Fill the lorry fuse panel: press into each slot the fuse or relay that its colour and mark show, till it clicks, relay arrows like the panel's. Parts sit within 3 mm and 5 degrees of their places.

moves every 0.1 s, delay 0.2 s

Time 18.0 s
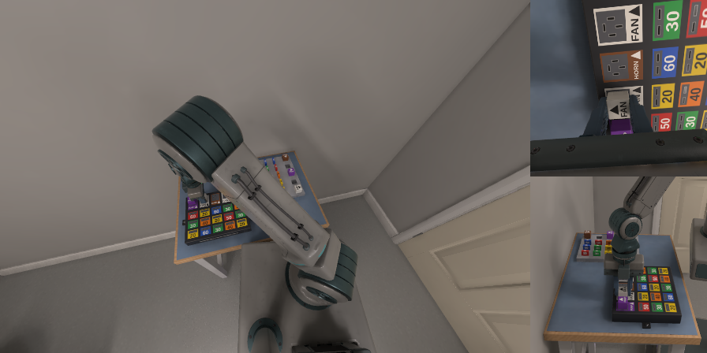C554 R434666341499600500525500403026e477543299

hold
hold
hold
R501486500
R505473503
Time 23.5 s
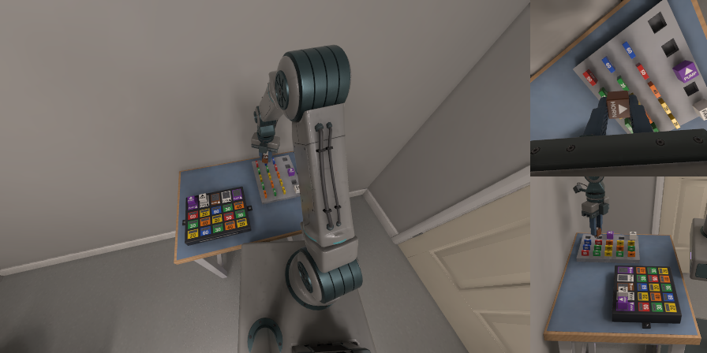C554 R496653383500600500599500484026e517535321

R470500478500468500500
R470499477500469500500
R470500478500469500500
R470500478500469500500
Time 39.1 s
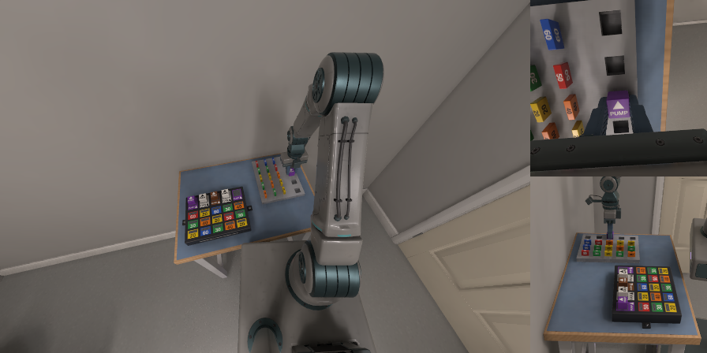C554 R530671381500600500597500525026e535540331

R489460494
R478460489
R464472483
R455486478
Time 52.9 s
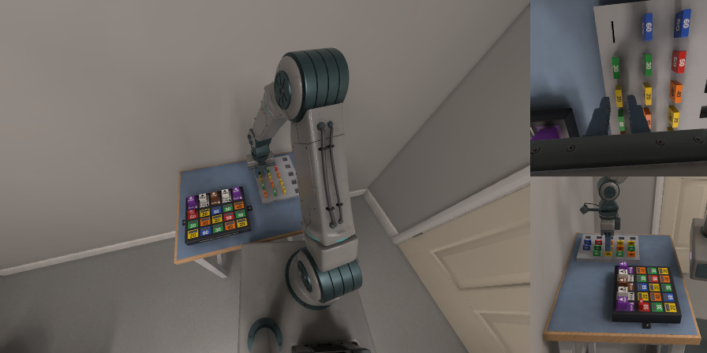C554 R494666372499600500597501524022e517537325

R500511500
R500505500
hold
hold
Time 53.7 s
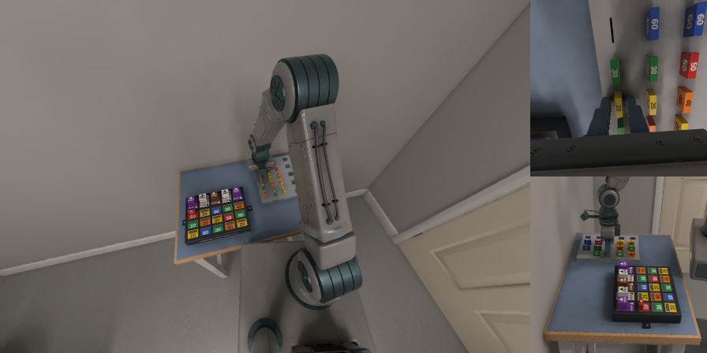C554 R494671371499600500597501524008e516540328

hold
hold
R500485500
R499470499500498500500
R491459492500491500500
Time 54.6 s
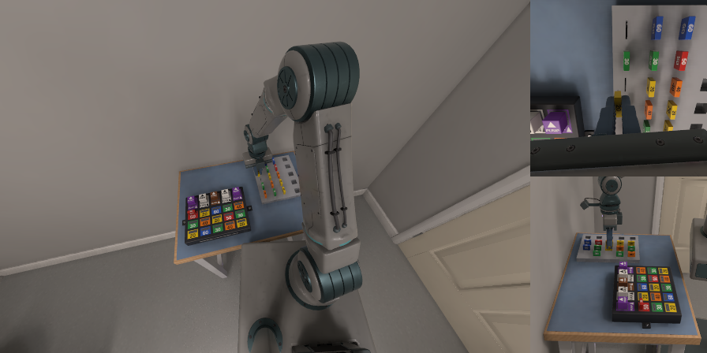C554 R488655367499600500591501541007e518531315

R453499465500466500500
R453500464500466500500
R453500464500467500500
R453500465500467500500
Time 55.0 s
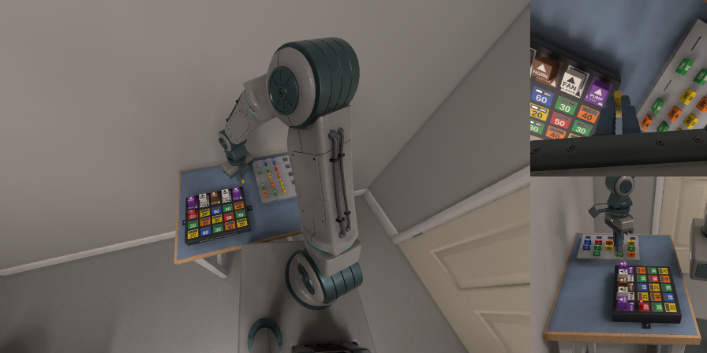C554 R469653352500600500561500580007e512530311

R453500466499467501500
R453503466499467501500
R457508467500467500500
R468518475500471500500
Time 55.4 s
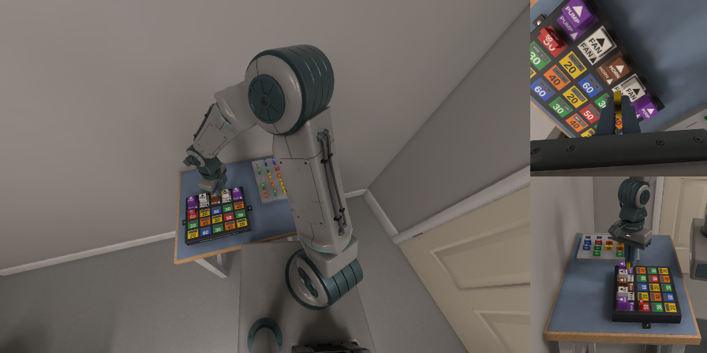C554 R449653337500600500516500599007e505533311

R480525486500476501500
R492521495500486501500
R498511499
hold
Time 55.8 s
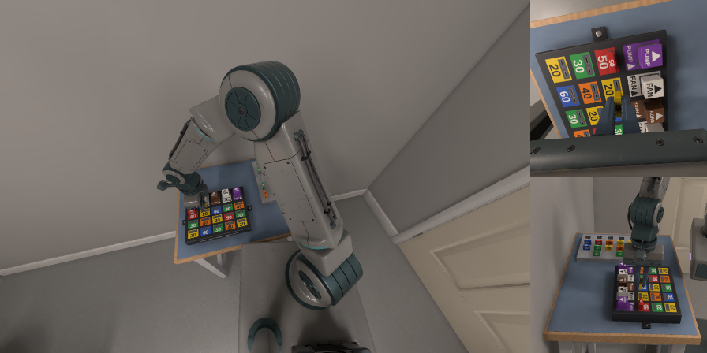C554 R437661328500600500476500597007e496539315

R501501500
hold
hold
R501500500
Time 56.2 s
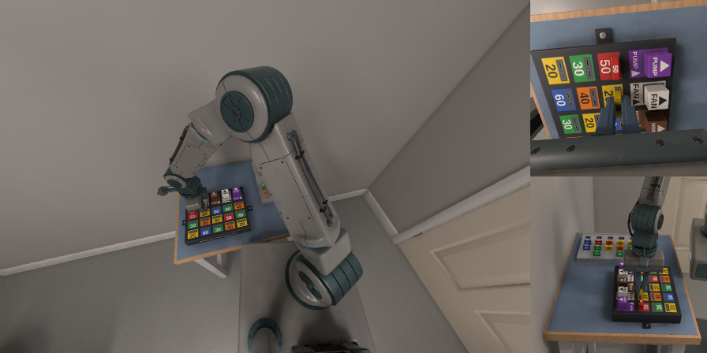C554 R437663328499600500475500597007e496539315

R501501500
R501504500
R501507500
R500510500
R500513499
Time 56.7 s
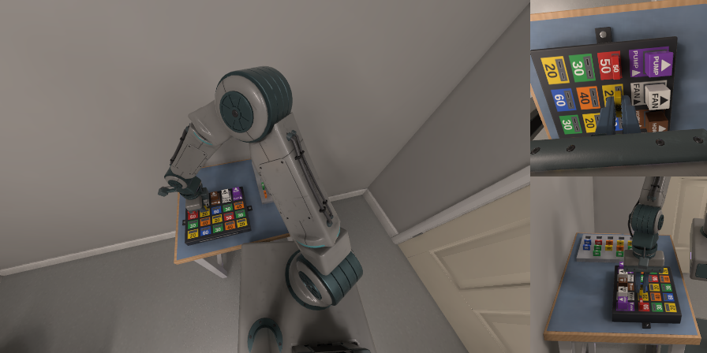C554 R437664328499600500475500597007e495540315

R500514499
R500515499
R500515499
hold
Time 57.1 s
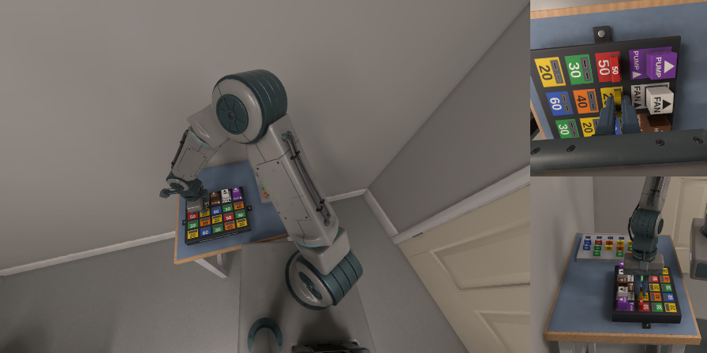C554 R437667328499600500475499597007e493541316

hold
R500505499
R500500499
R500498499
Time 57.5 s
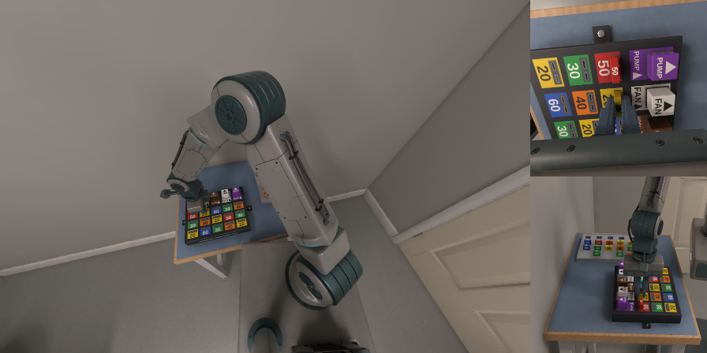C554 R437667328499600500475500597007e493541316

hold
hold
R500498499500500500512
hold
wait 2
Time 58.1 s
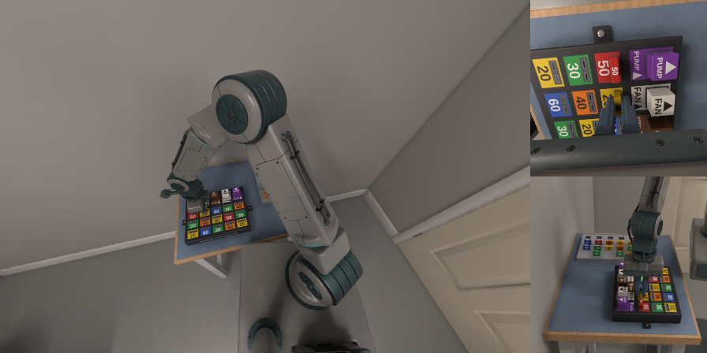C554 R437667328499600500475500597019e494541316

hold
hold
R501486501
R504473504500501500500
R517473518500507500500
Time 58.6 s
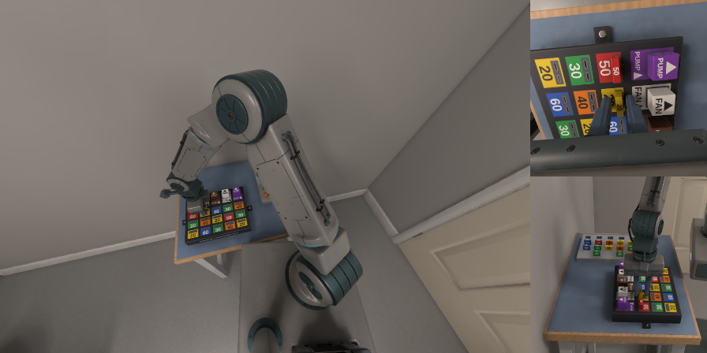C554 R438666327500600500475500597019e495540315

R531483533499515500500
R540493543499523500500
R542498544500527500503
R542500544500529499500
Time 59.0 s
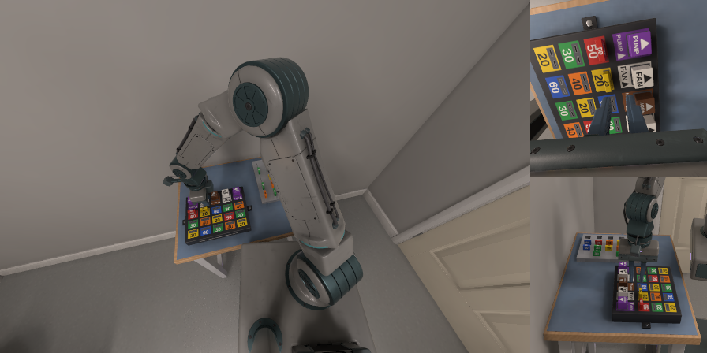C554 R446656337499600500490500599019e505535315

R541500545500529499500
R541500545500529500500
R542500544500529500500
R542500544500529500500
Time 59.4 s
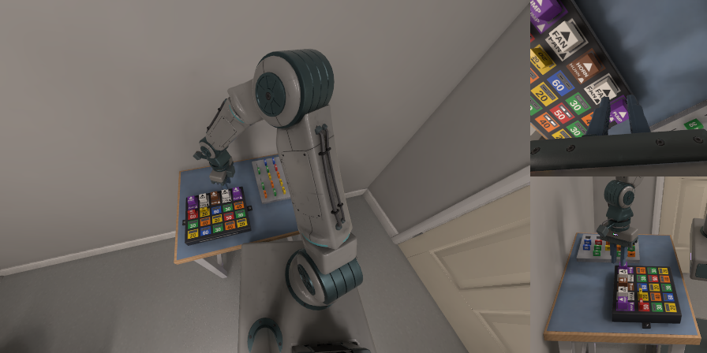C554 R463656357500600500532500595022e513535319

R541500545500528500500
R541500544500528500500
R541501544500529500500
R540505543500529499500
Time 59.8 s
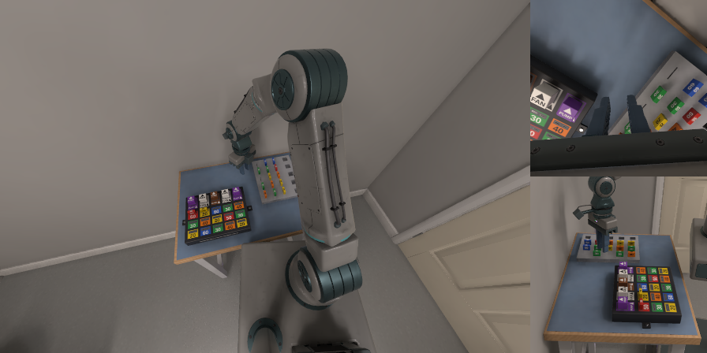C554 R480656376499600499568501573022e519537325

R537511539500528499500
R526519528501525500500
R515523515501521500500
R505516505500512500500
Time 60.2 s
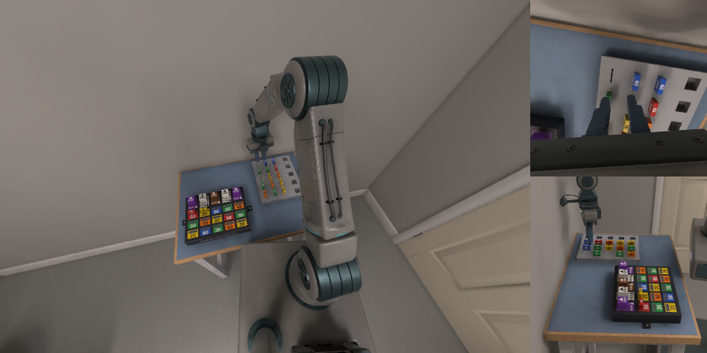C554 R496659393500600499592501539022e521543333

R501506501
R500500500
hold
R499502500
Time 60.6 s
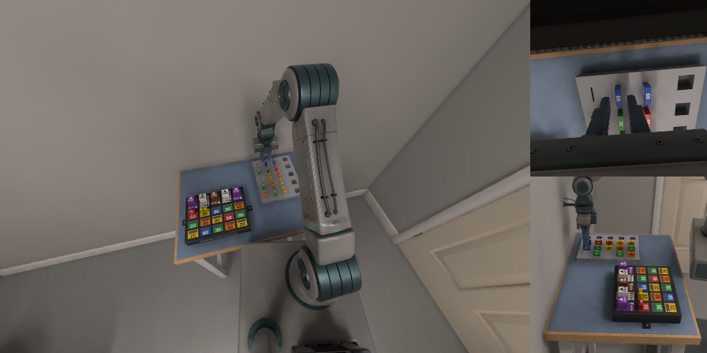C554 R499665396499600499597501524022e520546336

R499509500
R499516500
R500516500
R500511500
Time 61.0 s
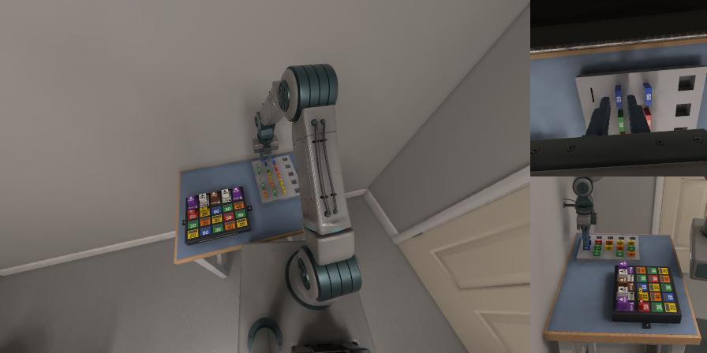C554 R498667396500600499597501525022e520548338

hold
R500502500
hold
R500500500501500500477
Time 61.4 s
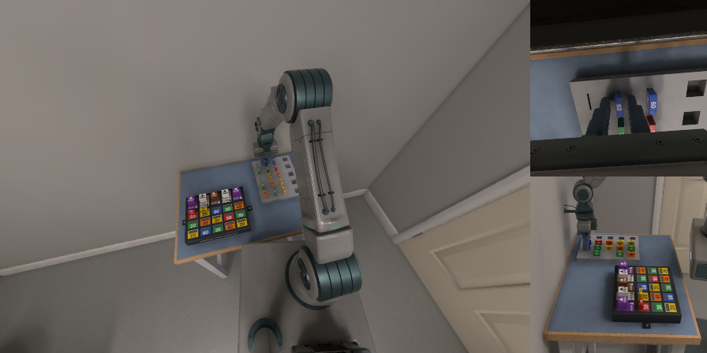C554 R498672396500600499597501525022e519549339

hold
hold
hold
hold
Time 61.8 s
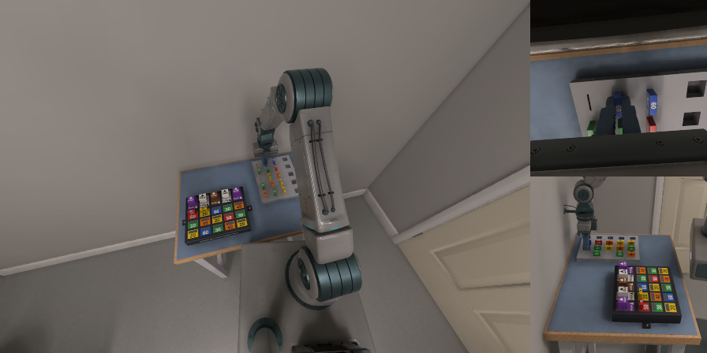C554 R498672396500600500597500525007e519549339

hold
R500485500
R499470498500499500500
R493460490500493500500
R485460481499485500500
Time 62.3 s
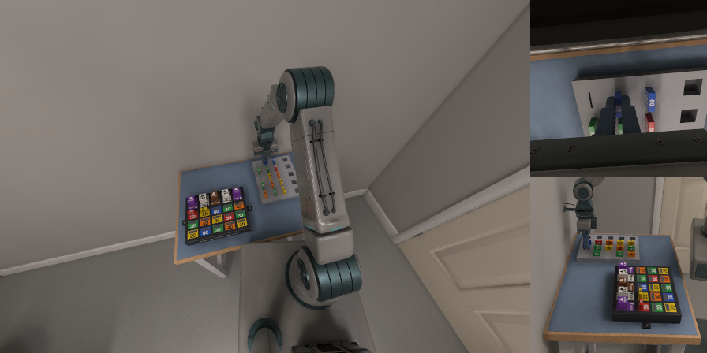C554 R498665396499600500597500525007e520546336

R476471470500477499500
R469485460500473500500
R465495456500472500500
R465498455499471500500
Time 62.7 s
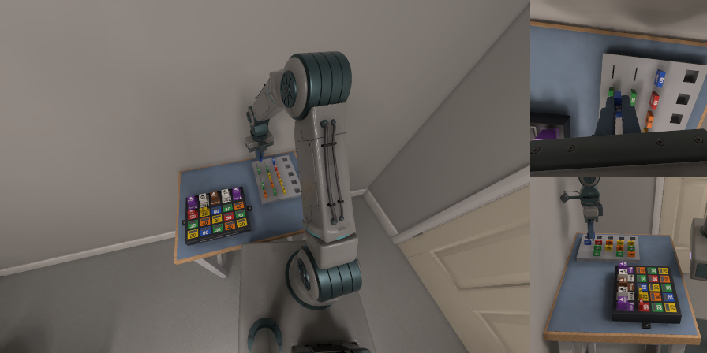C554 R489653384500600501585500553007e520537325

R464500455500471500500
R464500455500471500500
R464500455500471500500
R465500455499471500500
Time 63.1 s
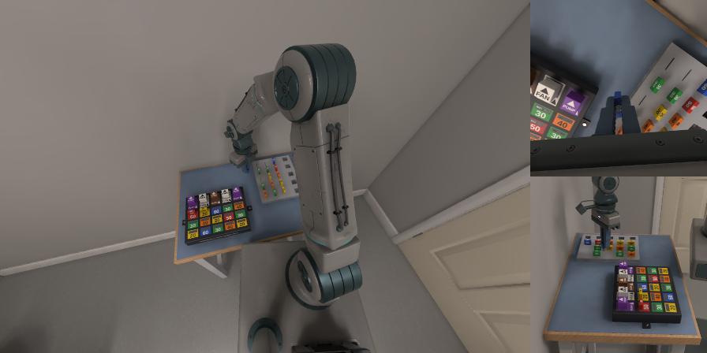C554 R474653364500600501555500583007e516532317

R465500455499471500500
R465500456500471500500
R465503456500472500500
R466508458500472501500
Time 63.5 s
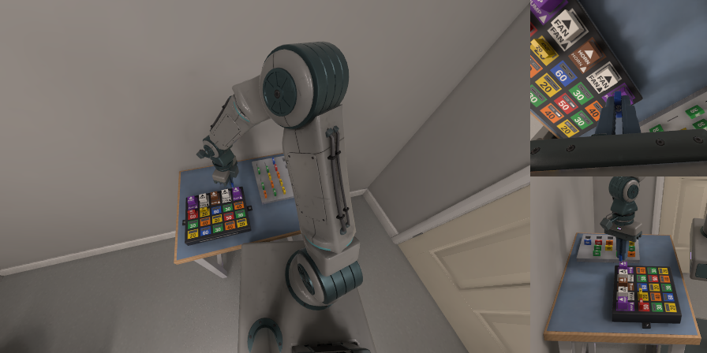C554 R460653345500600500515500599007e511531312

R475518468500475501500
R485525481500479500500
R494521493499488500500
R498511499
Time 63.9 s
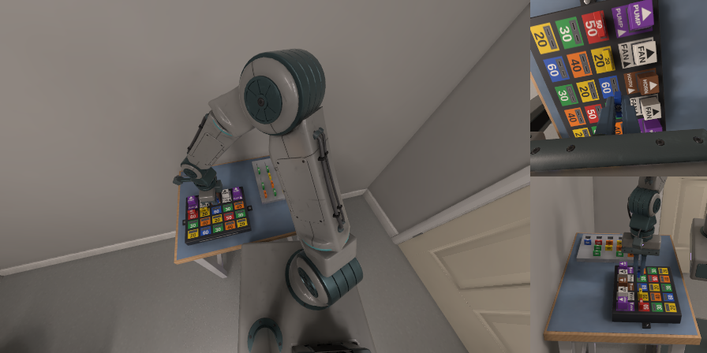C554 R449660331500600500478500598007e504534313

R500503500
hold
hold
R501500501
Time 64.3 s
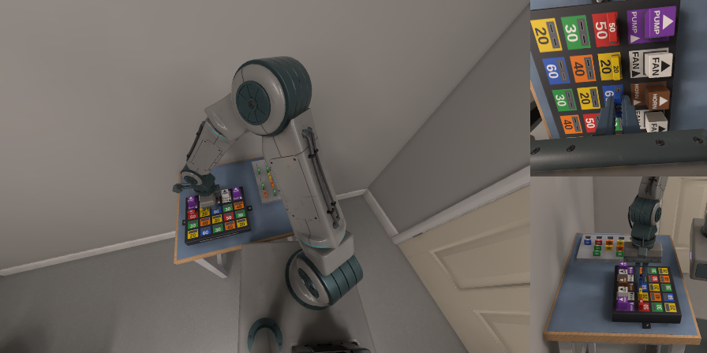C554 R448663330499600499475500597007e502536315

hold
hold
R500503500
R501507500
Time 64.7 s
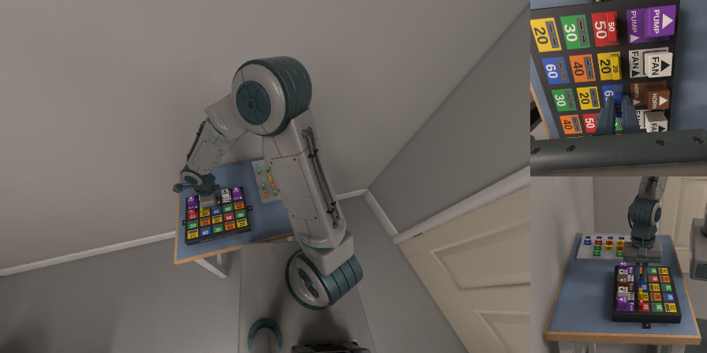C554 R449663331499600499475500597007e502536315

R501511500
R500512500
R500514500
R500515500
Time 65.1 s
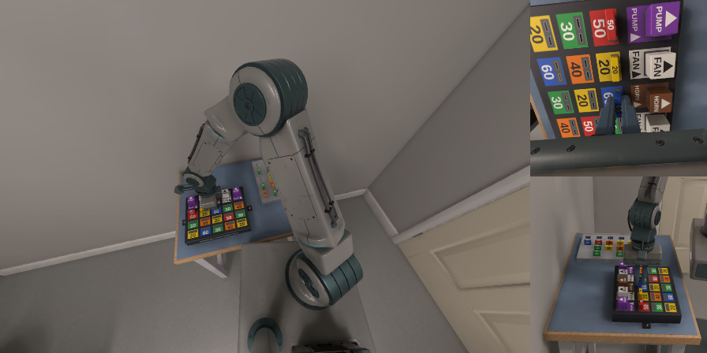C554 R448666331499600500475500597007e500537316

R500514500
hold
hold
R501505500
R501500500
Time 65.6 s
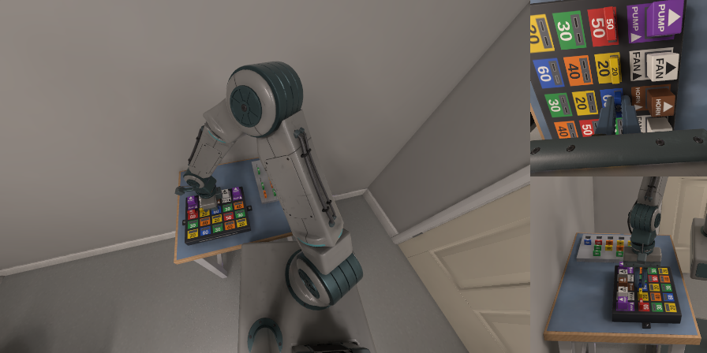C554 R448667331499600500475500597007e499538317

R500499500
hold
hold
R500499500500500500512
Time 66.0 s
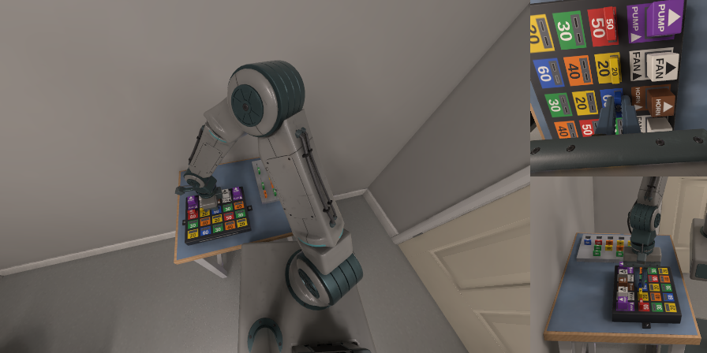C554 R449667331499600499475500597007e500538317

hold
hold
hold
hold
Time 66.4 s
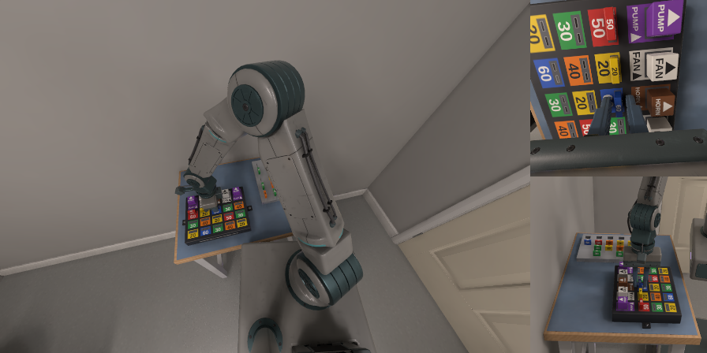C554 R449667331499600499475500597019e500538317

hold
R501486500
R503473501500501500500
R515473508500509500500
R528483516500518500500
R535492521500526500500
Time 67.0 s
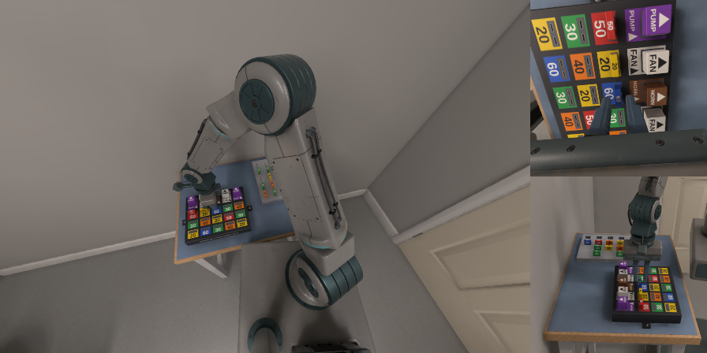C554 R451658332499600500480500598019e506533313

R537497522500531500503
R536499522500533500500
R537500522500533499500
R537500522500533499500
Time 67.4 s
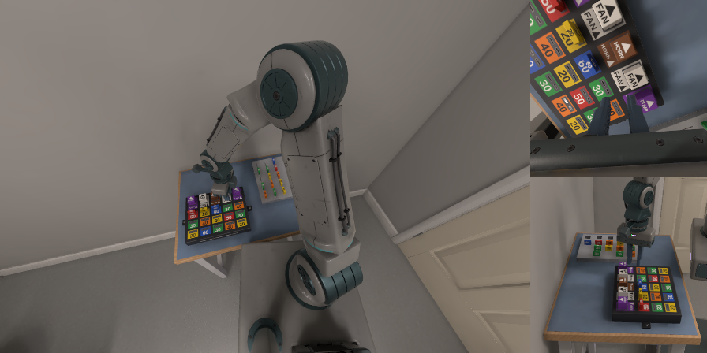C554 R466656341499600500522500597022e513529311

R537500522500534500500
R537500523500534500500
R537501522500533500500
R536506522500533500500
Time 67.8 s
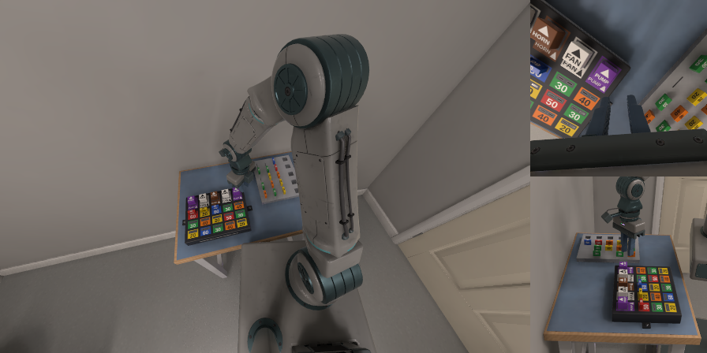C554 R481656351499600500567500575022e518528311

R533512520500532500500
R524519515500529500500
R515522509500524500500
R506516504500514500500
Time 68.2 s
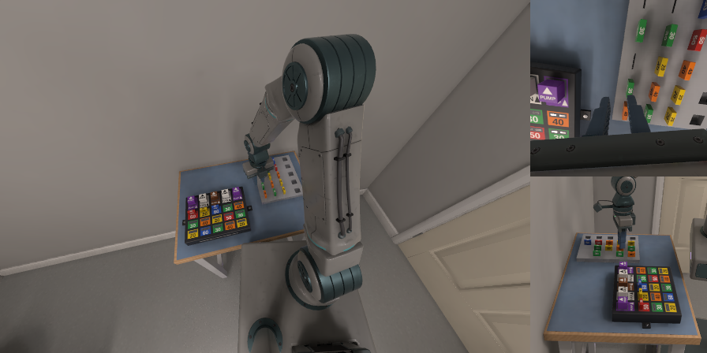C554 R494661359499600500593501537022e520530315

R502506501
hold
hold
R500509500
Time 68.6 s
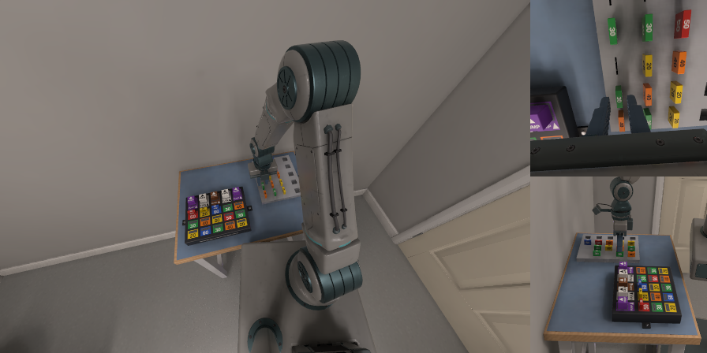C554 R496665361499600500597501525022e518532318

R500516499500500500500
R500517499
R500511500
R500506500
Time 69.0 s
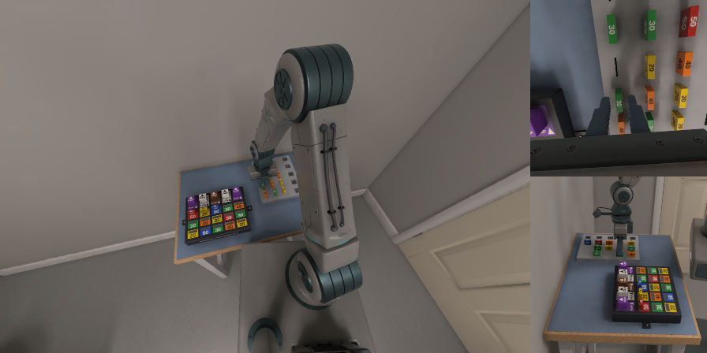C554 R496670360499600500597501525022e517535321

hold
hold
R501499500500500500477
hold
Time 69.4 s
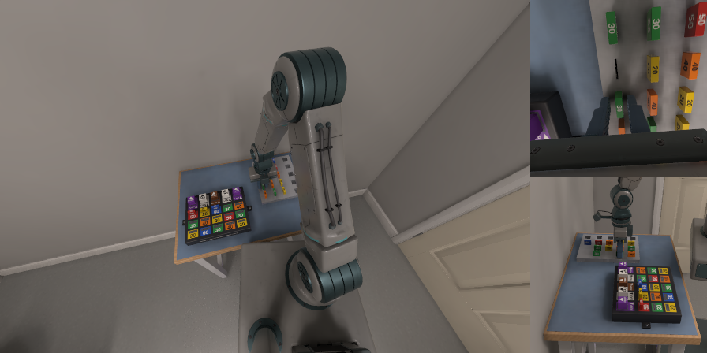C554 R496672360499600500597501525022e516536323

hold
hold
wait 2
R500487500
R499473499500499500500
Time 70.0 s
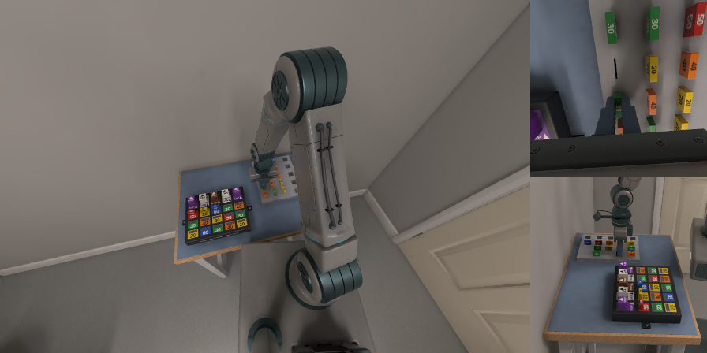C554 R496671360499600500597501525007e517536323

R496465497500492500500
R492466494500482499500
R484472489500474499500
R475480482500469500500
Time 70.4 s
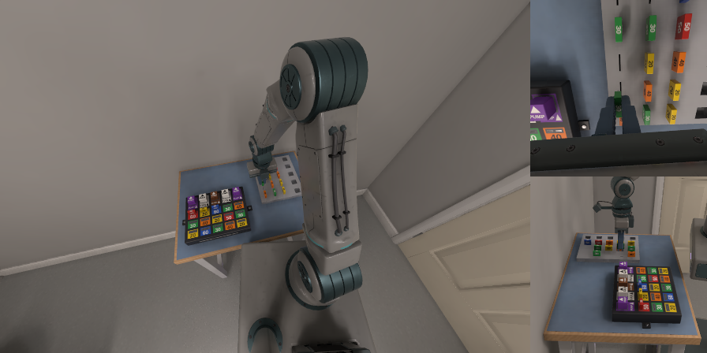C554 R495659359500600500593500537007e520529313

R470489479500467500500
R469495478500466500500
R469499477499466500500
R468500477499467500500
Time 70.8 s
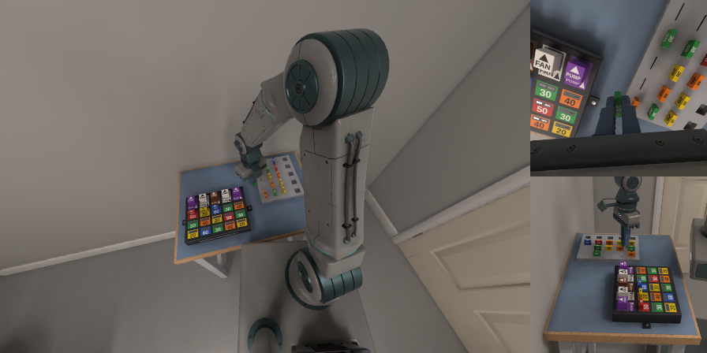C554 R483653351500600501566500575007e520527308

R468501478500467500500
R468501477500467500500
R469504478500467501500
R470509479500467501500
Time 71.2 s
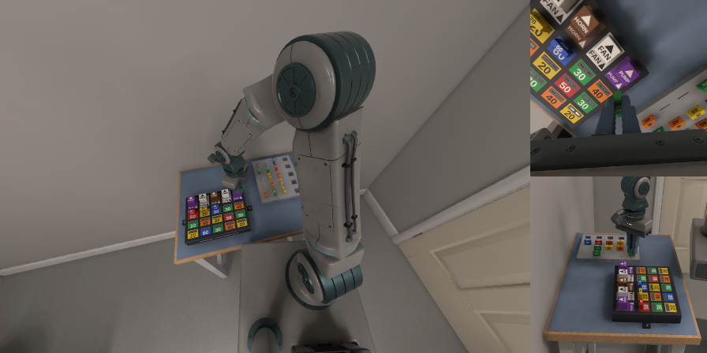C554 R470653341500600500522500598007e516527307

R477518485500471500500
R486524490500476500500
R494519496500486501500
R498510499
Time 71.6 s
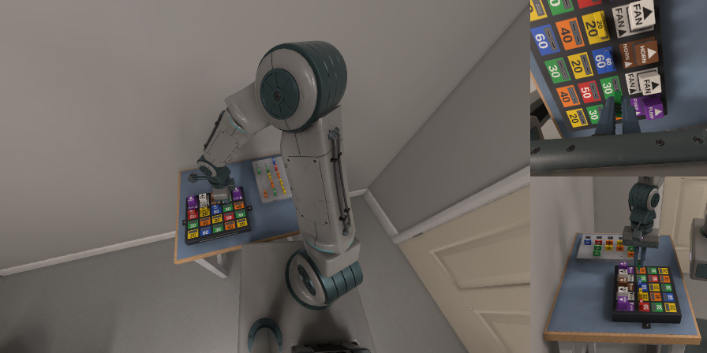C554 R460660334500600500479500598007e510531313

R500503500500500500500
hold
hold
hold
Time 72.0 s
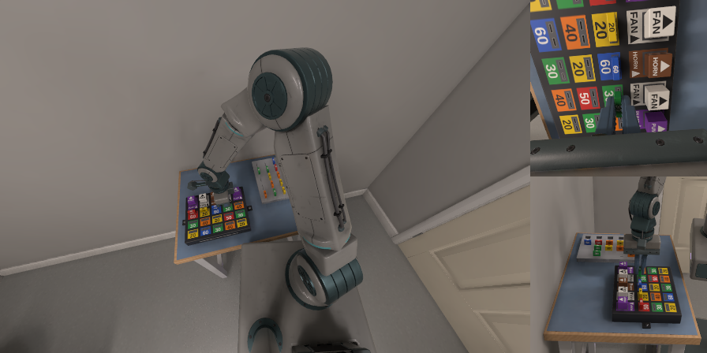C554 R460663334500600500475500597007e509533314

R501503500
R501507500
R501511500
R500512500
R500514500
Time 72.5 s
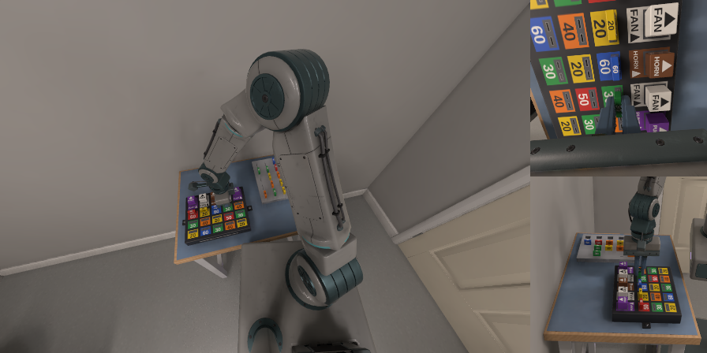C554 R460665334500600500475500597007e507534315

R500514500
R500511500
hold
hold
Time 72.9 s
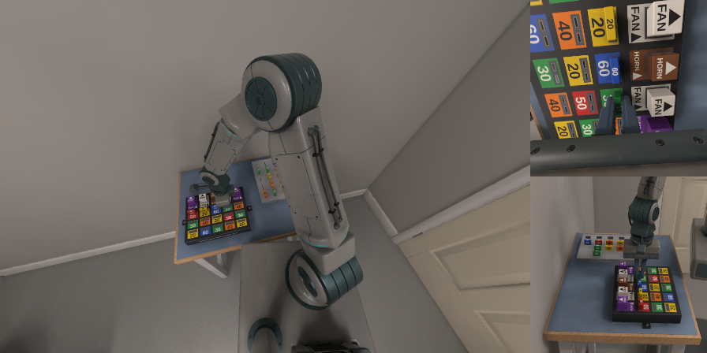C554 R460667334499600500475500597007e505535317

R500505500
R500500500
R500499500
hold
hold
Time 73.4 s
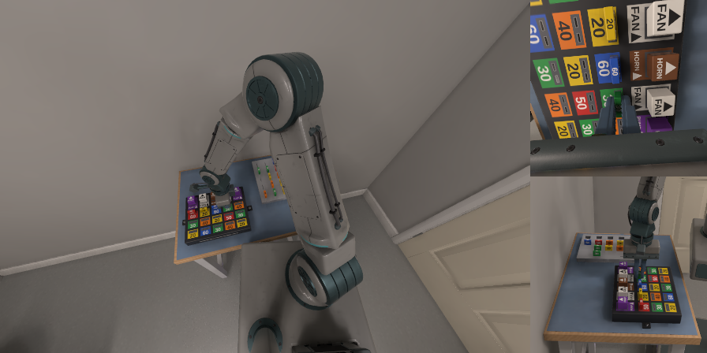C554 R460667334500600500475500597007e506535316

R500499500500500500512
hold
hold
hold
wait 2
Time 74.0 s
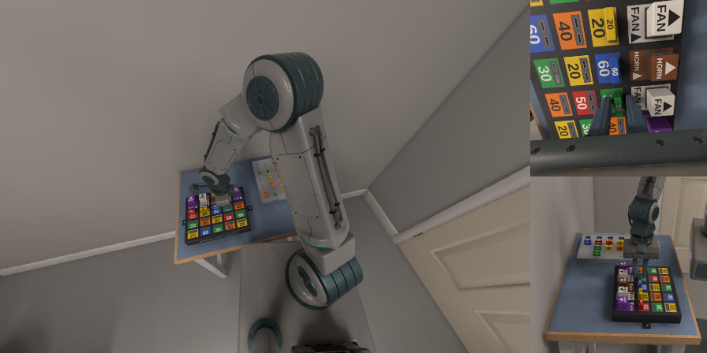C554 R460667334500600500475500597019e506535316

R500487500
R502476500500501500500
R511475503500509500500
R520483507500518500500
R527490511500526500500
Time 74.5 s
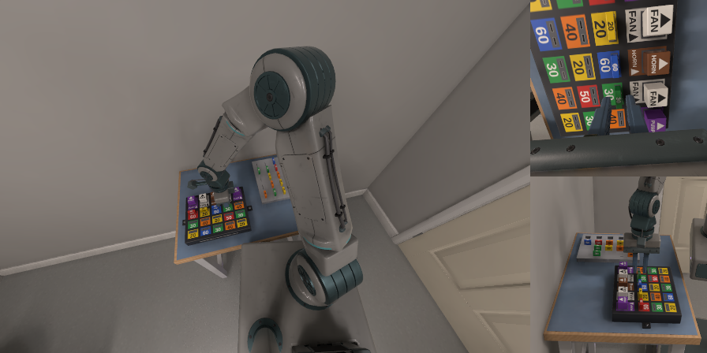C554 R462659334500600500480500598019e511531312

R530495512500531500503
R531498512500533500500
R531500512500533500500
R531500512500533500500
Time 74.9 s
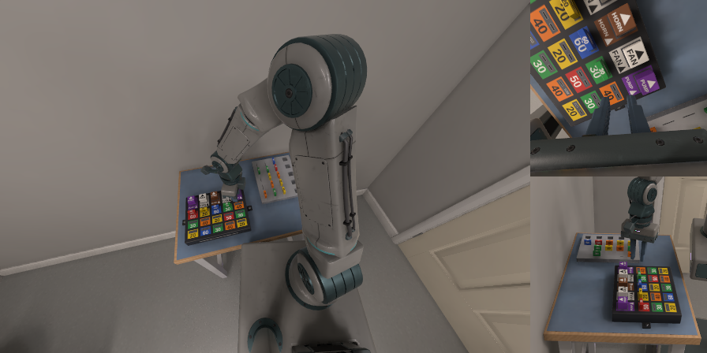C554 R474656339500600500523500597022e517527308

R532500512499534500500
R531501512499534500500
R531502512500533500500
R530507511500533499500
